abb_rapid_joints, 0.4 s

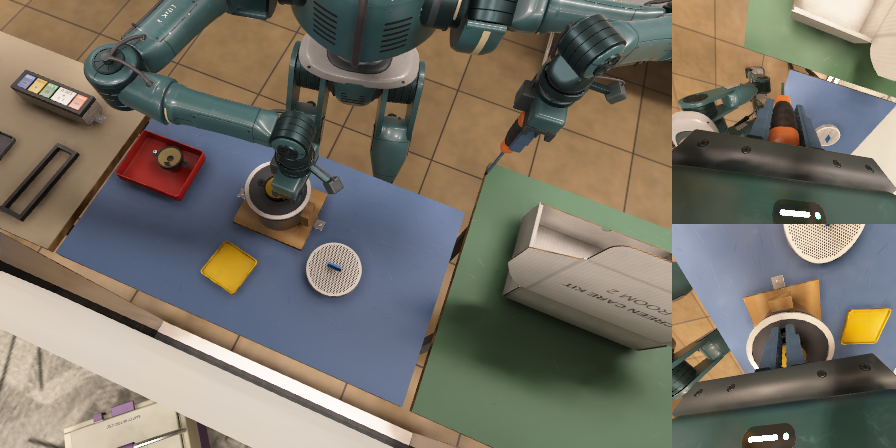R joints 84 31 -90 115 -96 89 7, 375 -74 120, 0 0 -100, 97 -23 0, 8. L joints 136 82 -106 135 -65 106 135, 273 310 286, 0 0 -100, 99 -17 -1, 29. Torso joints 388. Base. Camera 754 24 903, -39 -1 -92, -16 99 5
T_ROB_R: MoveAbsJ [84.3,30.7,-90.5,114.8,-95.7,89.2,7.5], vmax, fine, tool0;
T_ROB_R: g_MoveTo 7.5;
T_ROB_L: MoveAbsJ [136.0,82.3,-106.5,134.6,-64.5,106.4,135.3], vmax, fine, tool0;
T_ROB_L: g_MoveTo 28.8;
Set_torso [387.9];
Set_base [0.0,0.0,0.0];

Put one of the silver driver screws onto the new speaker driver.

T_ROB_R: MoveAbsJ [84.1,30.3,-90.6,115.0,-96.0,89.2,8.1], vmax, fine, tool0;
T_ROB_R: g_MoveTo 5.6;
T_ROB_L: MoveAbsJ [136.0,82.4,-106.5,134.5,-64.5,106.5,135.2], vmax, fine, tool0;
T_ROB_L: g_MoveTo 0.0;
Set_base [0.0,-0.1,0.0];
